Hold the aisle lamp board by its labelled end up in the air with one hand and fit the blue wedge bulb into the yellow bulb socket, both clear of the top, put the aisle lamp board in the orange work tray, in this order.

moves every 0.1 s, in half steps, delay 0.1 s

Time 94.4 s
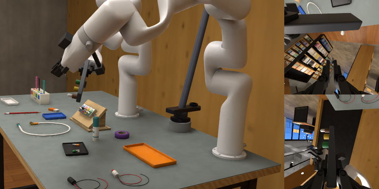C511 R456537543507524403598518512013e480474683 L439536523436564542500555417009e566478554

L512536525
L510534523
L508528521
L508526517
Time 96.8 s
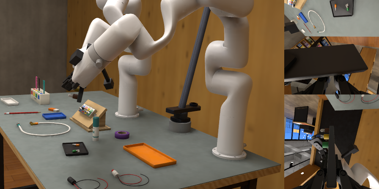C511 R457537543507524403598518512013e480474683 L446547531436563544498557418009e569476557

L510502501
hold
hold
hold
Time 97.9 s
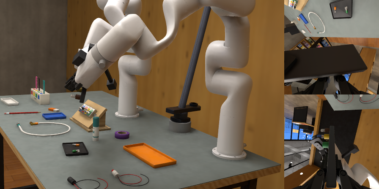C511 R459538543508524403598518512013e480474683 L448547531436563544498556417009e571475559

L514508503
R482498500497508506500 L516508504
L516508504
L516508504
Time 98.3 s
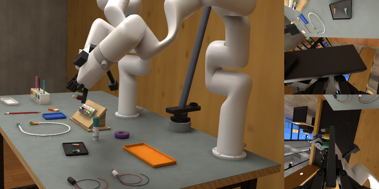C511 R460538543507524403597519512014e480474683 L450548531436563544498556417009e572475559

L516510506
L518510506
R472494501497510508500 L520510506
hold
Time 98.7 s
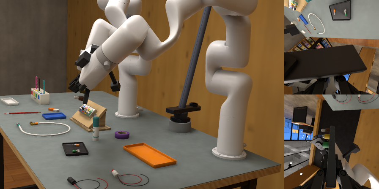C511 R461538543508525404598518513014e480474683 L451548531435563544498556417009e573475560

hold
R466492501
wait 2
L512508503
L514510503
L516510504
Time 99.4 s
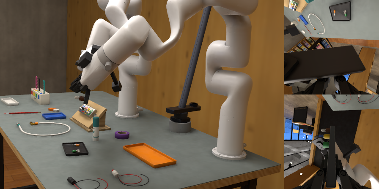C511 R461538543508525403598518513014e481474683 L452549531435562544498556417009e573475560

L516512502
L514510501
hold
hold
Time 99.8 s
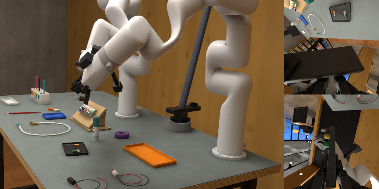C511 R461539543508525404598518513014e480474683 L452549531435562544498556417009e573474560

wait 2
L506508503
R464490500497508506500 L500506502
L498504502
R470492501497506506500 L496502502
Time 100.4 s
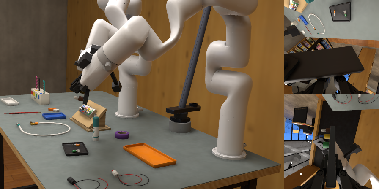C511 R460538543508525404598518513014e480474683 L451549531436563544498556417009e573475560

R472492501 L494502501
R474494501498504504500 L492502501
R480494502498504502500 L492500501
R482494502 L492498501
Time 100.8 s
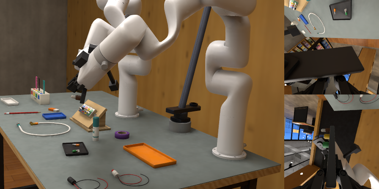C511 R458538543508525403598518512014e480474683 L449548531436563545498557418009e571475559

R486494501500502502500 L490498501
L488498501
R494498501500500500500 L488498501
R498498502 L488496501
